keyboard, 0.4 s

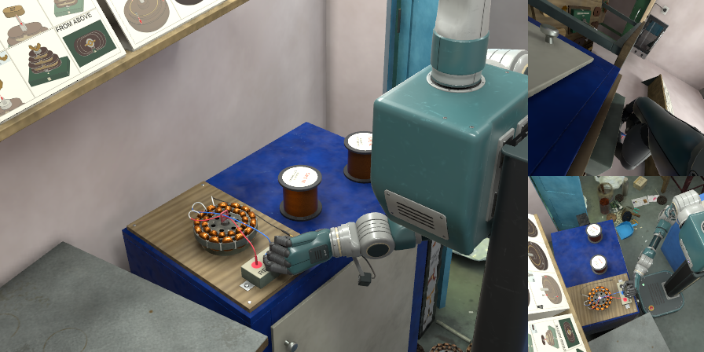R -42 932 1097, -80 19 57, -58 -3 -81, 0, tips 17 40 105, 19 54 107, 7 45 63, -10 43 56, -22 41 51. Base. Camera 969, -3 56 83, 100 5 0

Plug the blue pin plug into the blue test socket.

> a1 r2 thumb 0 -1 2
